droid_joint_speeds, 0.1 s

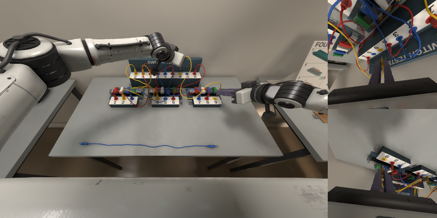R joints 99 78 -119 120 48 -29 43, 535 -286 94, 70 29 -66, -39 92 -1, 9. L joints 91 9 -99 68 66 -38 37, 690 -89 146, 61 -44 -65, 59 81 1, 10. Torso joints 333. Base. Head 0 54. Camera 143 0 491, 58 0 -81, 0 -100 0

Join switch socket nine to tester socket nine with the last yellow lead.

[-0.22, -0.10, 0.03, -0.10, -0.35, 0.10, 0.29, 1.00, -0.15, 0.04, -0.04, 0.09, -0.44, 0.14, 0.38, 1.00, 0.000, 0.000, 0.000, 0.00, 0.00, 0.00]
